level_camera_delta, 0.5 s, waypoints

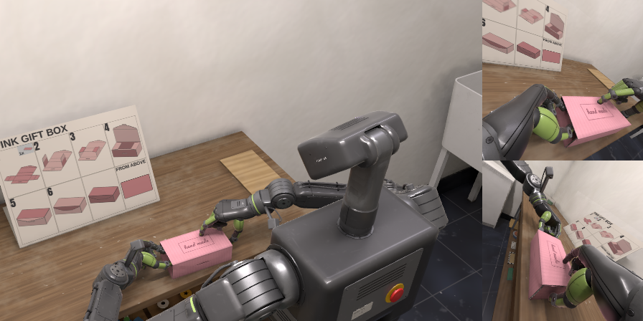R -11 1112 1134, -35 93 -3, -93 -36 -2, 46, tips 15 6 124, 15 89 125, 6 44 74, -10 40 66, -21 39 60. L -146 1123 1064, 74 54 40, 47 0 -88, 19, tips 16 -21 124, 17 -65 123, 6 -44 72, -10 -40 64, -21 -39 58. Base. Camera 1166, 3 60 80, 100 -5 0

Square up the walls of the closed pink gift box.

R500500500500500500499t501501500i501497501m500500500r500500500l500500500 L500500500500500500517t499509501i498483502m500500502r500500502l500500502 B500500500
